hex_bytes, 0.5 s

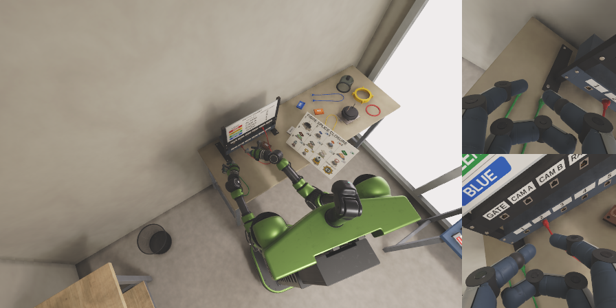R 58 1503 779, -39 69 61, 92 34 21, 0, tips 0 -12 146, 12 21 146, -12 -22 97. L -99 1565 690, -39 70 60, 57 -33 75, 0, tips 0 13 146, 12 -21 147, -12 22 97. Base. Camera 2552, -4 89 45, 100 5 0

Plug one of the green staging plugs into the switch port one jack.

70C885908800800800FFF80080080080080080080080080070F78B8FE800800800FFF800800800800800800800800800800800800
